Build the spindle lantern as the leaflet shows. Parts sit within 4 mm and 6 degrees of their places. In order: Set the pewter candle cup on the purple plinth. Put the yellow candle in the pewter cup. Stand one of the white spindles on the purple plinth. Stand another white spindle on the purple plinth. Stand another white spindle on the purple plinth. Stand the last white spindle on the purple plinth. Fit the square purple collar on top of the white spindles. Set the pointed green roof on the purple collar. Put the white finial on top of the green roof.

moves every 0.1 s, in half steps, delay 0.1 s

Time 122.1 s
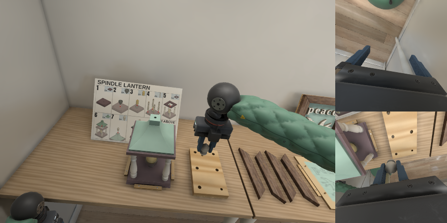C536 R544613359500600500600501497028e642570282 L403715324500600500401500488110e397704206

R416426527e460478605
R414428525e455476605
R417428526
R414426525
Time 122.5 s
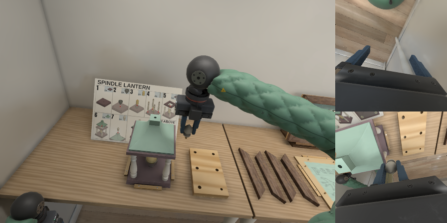C536 R527598365500600500600500497028e634565304 L403715324500600500401500488110e397703206

R413428526
R414434525
R423452524
R434478518e450480561
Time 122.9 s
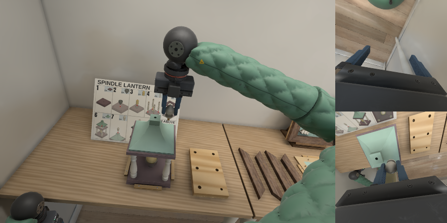C536 R510584370500600500600500497028e622559325 L403715324500600500401500488110e397703206

R458504511
R480518502
R494518499
hold
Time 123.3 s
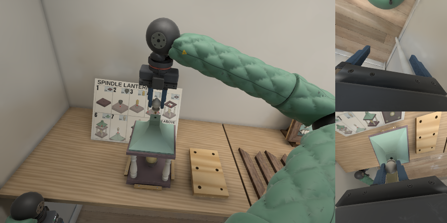C536 R500584373500600500600500497028e615557333 L403715324500600500401500488110e397703206

hold
hold
hold
R498498497
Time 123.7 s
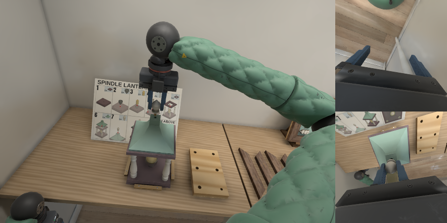C536 R500585374499600500600501497028e615558333 L403715324500600500401500487110e397703206

hold
hold
hold
hold
R498500497502500499500
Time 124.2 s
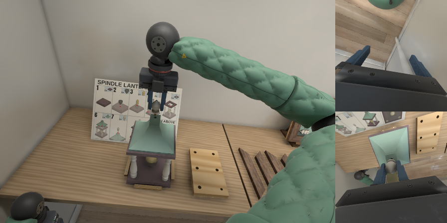C536 R500585373499600500600501497028e615558333 L403715324500600500401500488110e397703206

R500504497
R500510497
R499514496
R498518497
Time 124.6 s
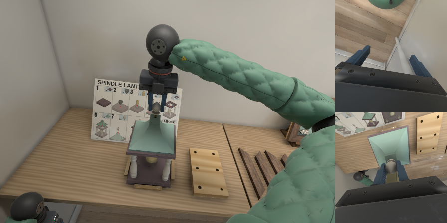C536 R501587373500600501600500497028e616558333 L403715324500600500401500488110e397703206

R496520498
R499520498
R499514498
R498508497
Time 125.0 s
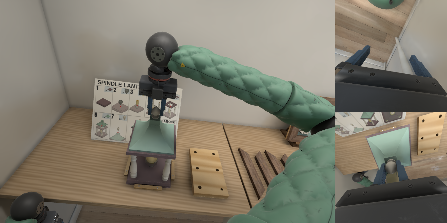C536 R501592373500600501600500497028e616560333 L403715324500600500401500488110e397703206

R498502497
hold
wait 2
R498502497499500498535
hold
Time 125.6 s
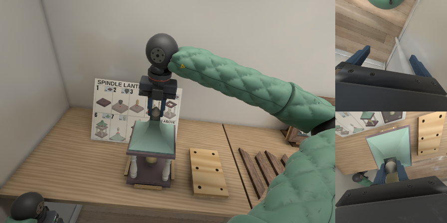C536 R500592374500600501600500497028e616561332 L403715324500600500401500488110e397703206

R498500497
hold
hold
hold
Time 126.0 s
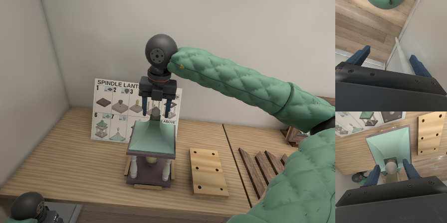C536 R500592373500600500600500497063e616561333 L403715324500600500401500488110e397704206

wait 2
R498484497
R498462497
R496436495
R496416491e494468505
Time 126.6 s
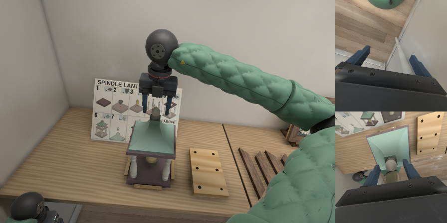C536 R501588373500600500600500497063e616560333 L403715324500600500401500487110e397703206

R496418471e496462498
R496436446
R495460422
R495482405
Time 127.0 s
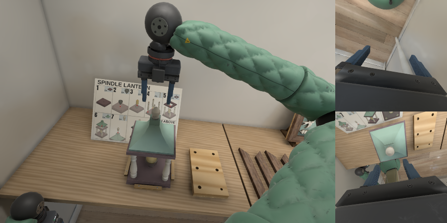C536 R500573366500600500600500497063e615553333 L403715324500600500401500488110e397704206

R495494408
R496498426500500500500
R495498452e509496489
hold
